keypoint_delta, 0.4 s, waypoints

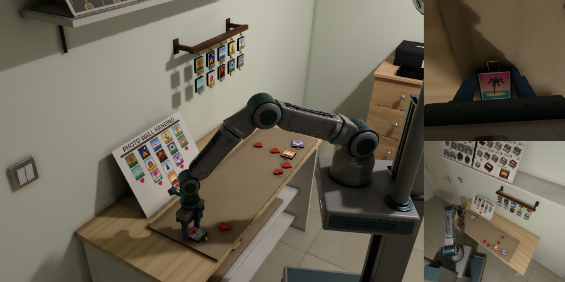R -87 1035 1112, 1 100 0, 56 0 83, 57. Base. Camera 1061, -1 50 86, 100 1 0

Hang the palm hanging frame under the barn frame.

R503473509503500506494501493 B500500500
